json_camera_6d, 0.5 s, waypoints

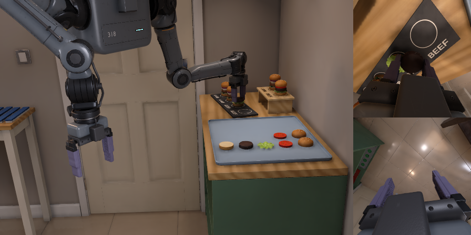R -219 123 957, 6 94 33, -64 29 -71, 94. L 320 -98 1874, 6 95 32, -76 25 -60, 52. Base. Camera 1460, -6 -94 -33
{"right": {"position": [-0.219, 0.123, 0.957], "rotation": [0.764, 0.168, -0.622, -0.642, 0.285, -0.712], "gripper": 0.094}, "left": {"position": [0.320, -0.098, 1.874], "rotation": [0.646, 0.210, -0.734, -0.762, 0.247, -0.599], "gripper": 0.052}, "base": [0.000, 0.000, 0.000]}

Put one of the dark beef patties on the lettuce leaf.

{"right": {"position": [-0.219, 0.123, 0.957], "rotation": [0.764, 0.168, -0.622, -0.642, 0.284, -0.712], "gripper": 0.094}, "left": {"position": [0.328, -0.100, 1.924], "rotation": [0.667, 0.205, -0.717, -0.743, 0.261, -0.617], "gripper": 0.051}, "base": [0.000, 0.000, 0.000]}
